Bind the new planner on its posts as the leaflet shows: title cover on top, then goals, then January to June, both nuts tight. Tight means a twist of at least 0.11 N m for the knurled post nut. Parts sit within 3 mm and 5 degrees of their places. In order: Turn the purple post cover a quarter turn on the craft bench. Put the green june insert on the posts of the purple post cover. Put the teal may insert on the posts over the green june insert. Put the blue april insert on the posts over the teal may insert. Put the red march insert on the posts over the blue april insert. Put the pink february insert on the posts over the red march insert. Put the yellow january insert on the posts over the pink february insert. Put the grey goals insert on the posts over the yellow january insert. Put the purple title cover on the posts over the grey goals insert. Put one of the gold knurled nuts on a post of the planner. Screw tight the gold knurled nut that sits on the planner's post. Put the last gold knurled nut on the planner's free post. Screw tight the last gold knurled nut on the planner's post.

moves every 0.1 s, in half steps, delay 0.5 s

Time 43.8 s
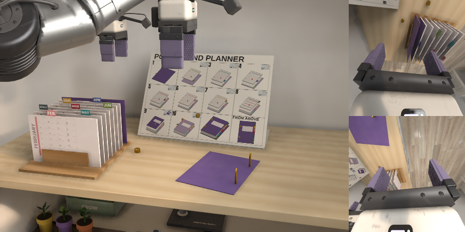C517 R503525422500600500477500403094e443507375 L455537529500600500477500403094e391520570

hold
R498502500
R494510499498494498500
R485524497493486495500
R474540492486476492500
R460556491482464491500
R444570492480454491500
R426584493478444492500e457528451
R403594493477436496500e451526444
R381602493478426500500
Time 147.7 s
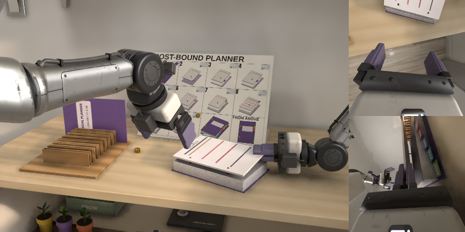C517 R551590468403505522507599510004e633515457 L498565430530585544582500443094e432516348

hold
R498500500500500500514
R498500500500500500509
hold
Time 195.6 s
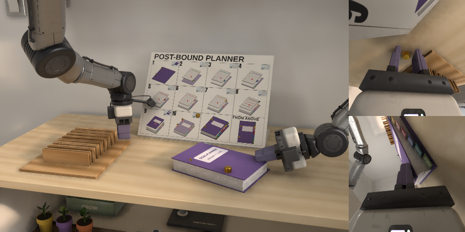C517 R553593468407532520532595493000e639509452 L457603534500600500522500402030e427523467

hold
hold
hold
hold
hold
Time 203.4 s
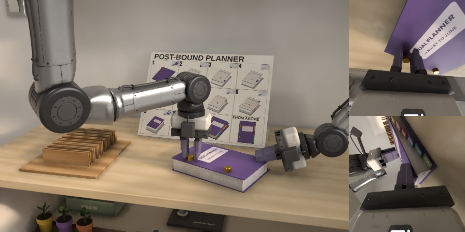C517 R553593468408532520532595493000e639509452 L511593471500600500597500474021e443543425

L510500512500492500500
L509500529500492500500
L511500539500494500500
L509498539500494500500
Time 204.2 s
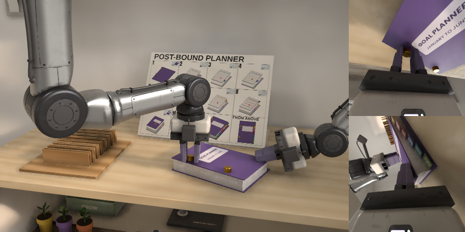C517 R553593468408532520532595493000e639509452 L510593466500600500599500484021e443544419

L495500458
L497502462500494500500
L502502475500492500500
L509500492500492500500e506500499
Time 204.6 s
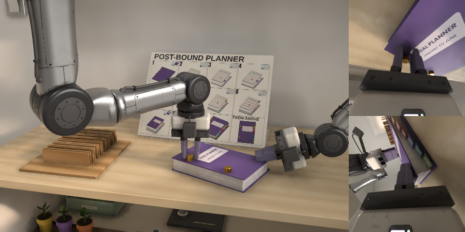C517 R553593468408532520532595493000e639509452 L510593471500600500599500488021e445544422

L509500515500494500500
L506500532500494500500
L505500540500494500500
L503500538500494500500
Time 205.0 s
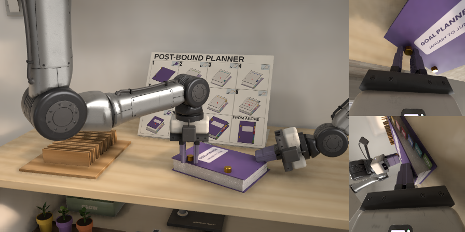C517 R553593468408532520532595493000e639509452 L510593463500600500600500493021e443544416

L497498527500494498500
L494498509500492498500
L494500487500492500500
L496502468500494500500
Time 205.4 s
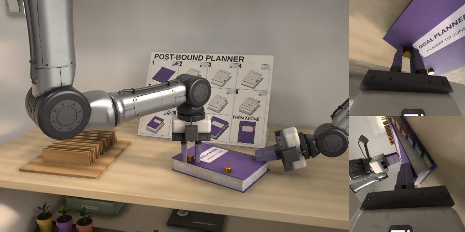C517 R553593468408532520532595493000e639509452 L511594467500600500600500498021e445544417

L501502459500494500500
L501500461500494500500
L506500475500494502500
L509500494500494500500
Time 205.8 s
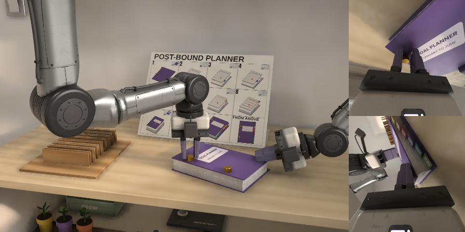C517 R553593468408532520532595493000e639509452 L510593471500600500600500503021e446544420

L507500515500492500500
L501500530500492500500
L499500541502494500500
L497500539502494500500
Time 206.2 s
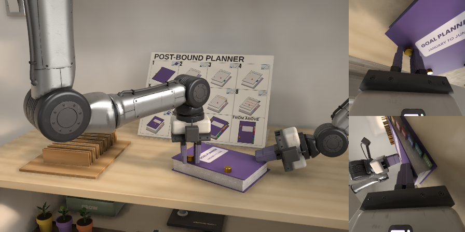C517 R553593468408532520532595493000e639509452 L510593463500600500600500507021e445545414

L492500526500494498500
L491500508500494498500
L495500485500494500500
L501500469500492500500
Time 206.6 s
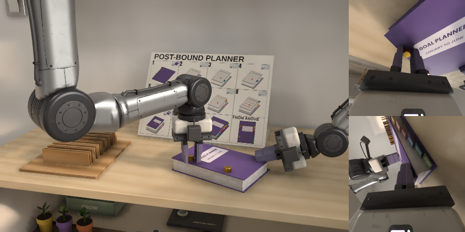C517 R553593468408532520532595493000e639509452 L511594467499600500599501513021e447545414

L505500460500492500500e495502474
L508500462500494500500
L510502476500494502500
L511502492500494500500
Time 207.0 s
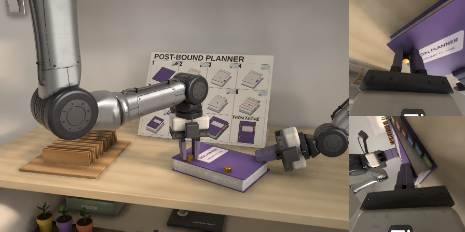C517 R553593468408532520532595493000e639509452 L509594470500600500599500517021e448545417

L505500515500494500500
L495500531500494500500
L491498542500492500500
L491498538500492500500
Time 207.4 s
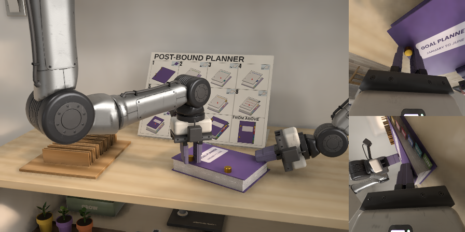C517 R553593468407532520531595493000e639509452 L511594464500600500598500522021e447545412

L490498524500494500500
L489500506500494500500
L495500485500494500500
L505502471500494500500
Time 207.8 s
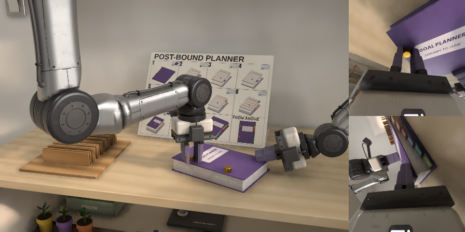C517 R553593468408532520532595493000e639509452 L511594467500600500596500526021e449545412

L511502459500494500500
L513502461500492500500
L514500477500494500500
L511500496500494500500
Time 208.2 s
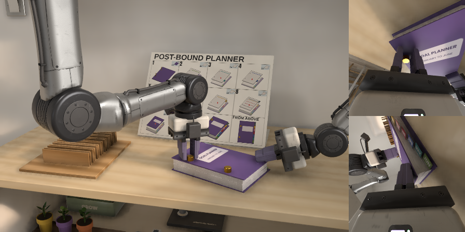C517 R553593468408532520532595493000e639509452 L509594470500600500595500531021e450545415

L501500518500494500500
L493500528500494500500
L494500525
hold
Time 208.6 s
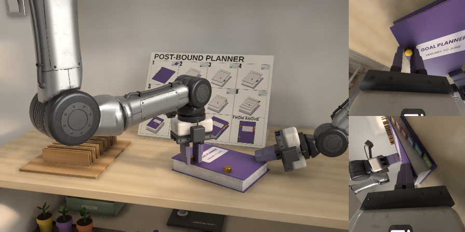C517 R553593468407532520532595493000e639509452 L511594464500600500593500536021e450545409

hold
L502498502
L501498504
L495500515500496500500
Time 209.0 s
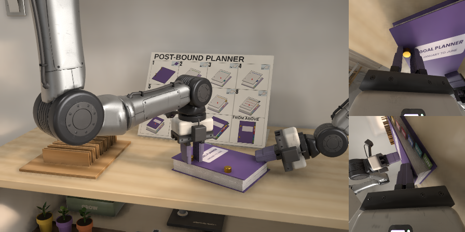C517 R553593468408532520532595493000e639509453 L511594466500600500592500540021e452545410

L488500526500494500500e495500519
L485500521502494500500
L489500506502494500500
L499500482500492500500
L511500470500492500500
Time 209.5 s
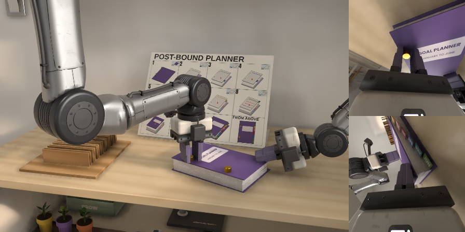C517 R553593468408532520532595493000e639509452 L511594467500600500592500540021e452545410

L516500463500494500500
L518502464500494500500
L517502479500494500500
L511502496500494500500
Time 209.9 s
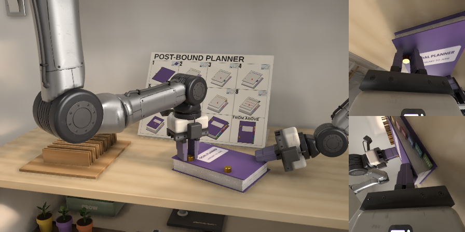C517 R553593468408532520532595493000e639509452 L508594470500600500590500544021e451545412

L499500518500494500500
L487498529500492500500
L480498536500492498500
L480500534500494498500
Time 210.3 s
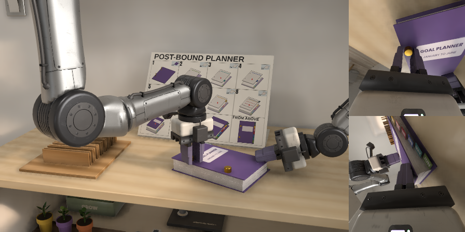C517 R553593468407532520532595493000e639509452 L512594464500600500587500549021e453545407

L481500520500494500500
L488500502500494500500
L501500484500492500500
L516500473500492500500
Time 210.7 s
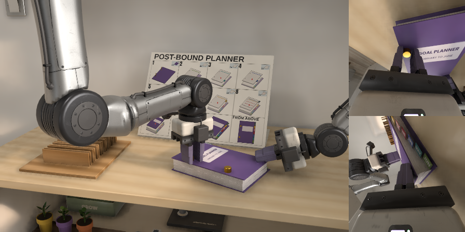C517 R553593468408532520531595493000e639509452 L511594467500600500585500553021e454545407

L522500464500494500500e508498478
L523500468500494500500
L519502482500494500500
L514502498500494500500
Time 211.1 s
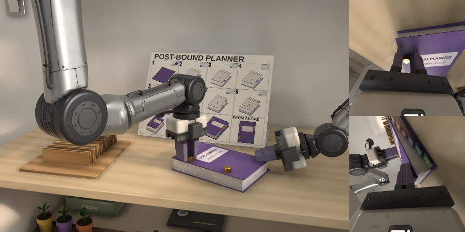C517 R553593468407532520531595493000e639509452 L508594470500600500582500557021e454545409

L497500517500494502500
L483500527500494500500
L476500535500494500500
L473500531500494500500
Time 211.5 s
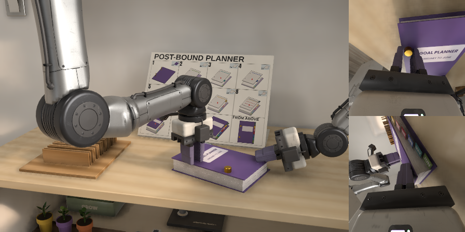C517 R553593468407532520532595493000e639509452 L512594464500600500579500561021e455545405

L478500516502492500500
L486500498502492500500
L503500481500494500500
L518500475498494500500
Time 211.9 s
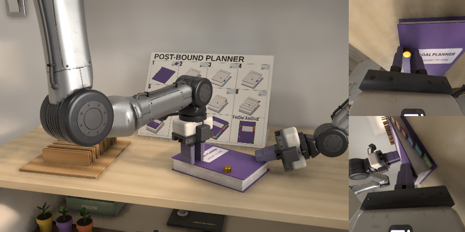C517 R553593468408532520531595493000e639509452 L511594467500600500576500564021e457545406

L527500467498494500500
L527502471500494500500
L522500484500494500500
L512500500500494500500
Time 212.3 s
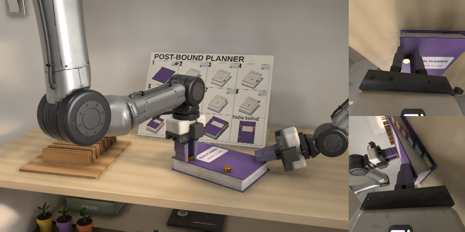C517 R553593468407532520531595493000e639509452 L508594470500600501573499568021e456545406

L495500517500492500500e500502514
L480500524500492500500
L471500532500494500500
L470500526500494500500
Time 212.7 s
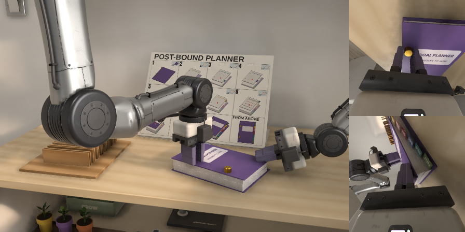C517 R553593468407532520531595493000e639509452 L512594464500600500570500572021e459544402

L480502512500494500500
L495502497500494500500
L512500486500494500500
L517500483502494500500
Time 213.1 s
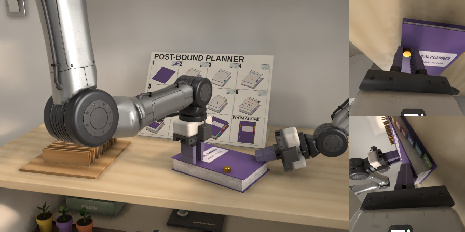C517 R553593468407532520531595493000e639509452 L511594467500600500566500575021e459544404

L514500487
L505500495500498502500
hold
hold
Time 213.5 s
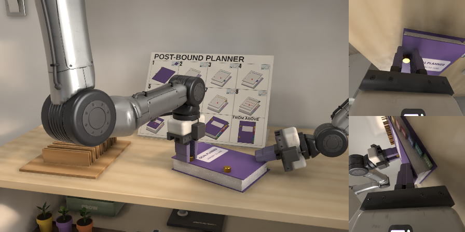C517 R553593468407532520531595493000e639509452 L508594469500600499563500578021e458545404

L498500498500500500480
hold
L500500500
hold
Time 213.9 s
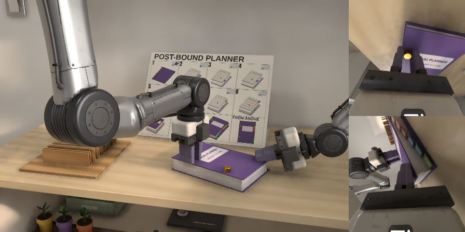C517 R553593468407532520531595493000e639509452 L510594467500600500561500579021e460544402

hold
hold
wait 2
L500500498500546500500
L500500498500592500500e440506549
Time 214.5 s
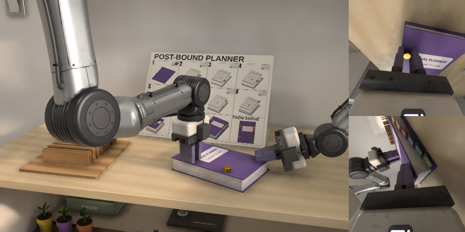C517 R552593468407532520531595493000e639509452 L510594467500600500561500579017e460544402

L500500500500616500500
L500500500500618500500
L500500500500618500500
L502500502500618500500e445488577
L502500502500618500500
L502500502500618500500
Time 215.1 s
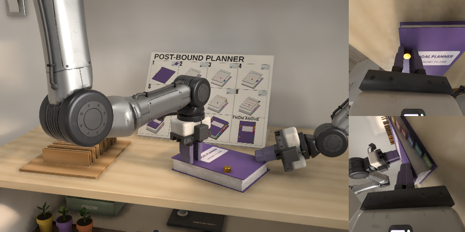C517 R553593468407532520531595493000e639509452 L510594467500600500582500558017e455545407

L504500501500618500500
L504500499500618500500
L506500499500620500500
L506500499500620500500e480468583
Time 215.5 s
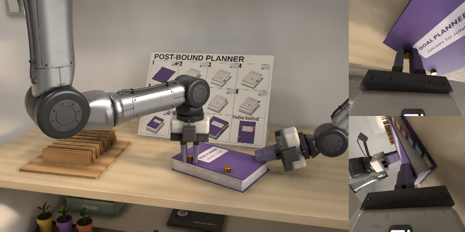C517 R553593468407532520531595493000e639509453 L510594467500600500598500479017e442544421

L506500499500620500500
L506500497500618500500
L508500497500618498500
L507500495498620498500
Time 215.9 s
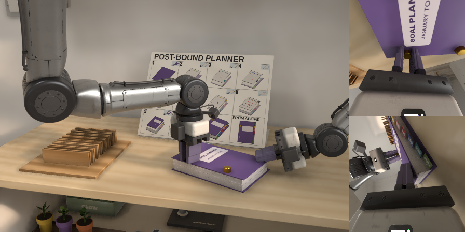C517 R553593468407532520531595493000e639509452 L510594467500600500551500414017e434540436

L505500495498620500500
L505500495500618500500
L505500495500618500500
L503500493498618500500
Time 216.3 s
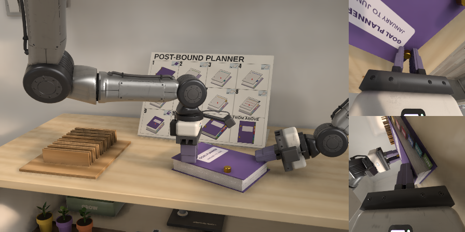C517 R553593468407532520531595493000e639509452 L510594467499600500471500404017e431533452

L503500493498618500500
L503500493498618500500
L501500496498618500500
L501500496498612500500e525464538
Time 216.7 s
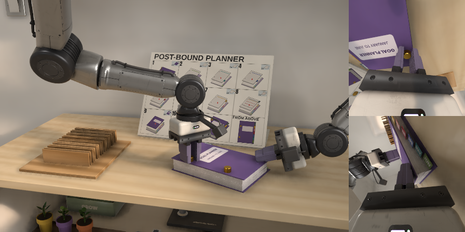C517 R553593468407532520531595493000e639509453 L510594468500600501410500457017e432524466

L499500496500572500500
L499500496500530500500
hold
hold
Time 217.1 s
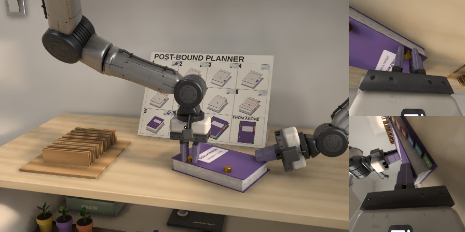C517 R553593468407532520531595493000e639509453 L510594467500600501407500538017e437514479

L500500498498530500500e495506493
L500500498498556500500
L500500498500548500500
hold
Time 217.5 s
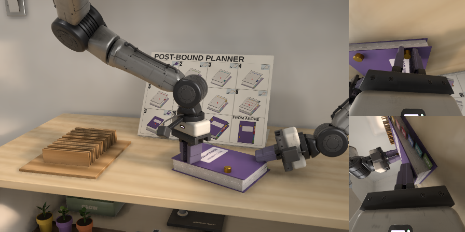C517 R553593468407532520531595493000e639509453 L510595467500600500439500579017e440509484

hold
hold
L502500500500532500500e510490510
L502500500500558500500
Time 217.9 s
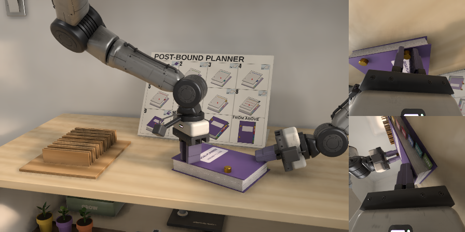C517 R553593468407532520532595493000e639509453 L510594467500600500455500590017e440509484

L502500500500550500500
hold
hold
hold
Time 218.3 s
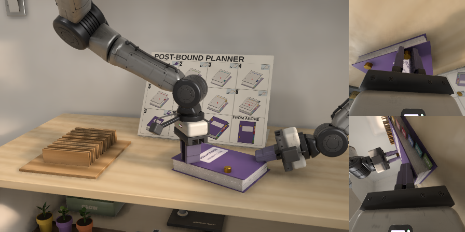C517 R553593468407532520531595493000e639509453 L510595467500600500463500593017e441508485

L500498498500502500517
hold
hold
L498500498500500500500
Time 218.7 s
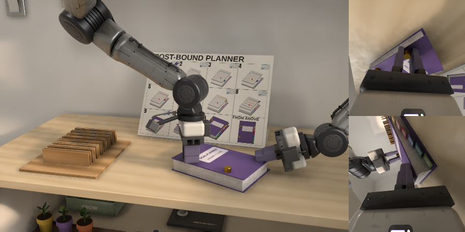C517 R553593468407532520531595493000e639509453 L510595467500600500491500600017e444505488

L498500500
hold
R500498500 L500494500
R500488500 L500484500
R508468497 L500472500500480500500
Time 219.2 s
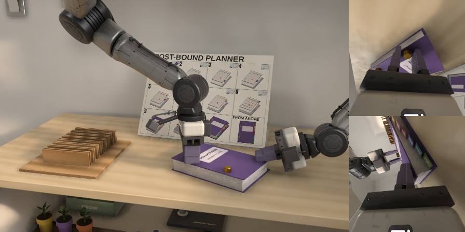C517 R553593468407532520531595493000e639509453 L510594467500600500491500600032e444505488

R520446497 L500464500500446500500
R537438493500500500540 L500462498500418500500
R555448488500500500540 L499464496500408500500
R561464487500500500540 L497464494500408500500
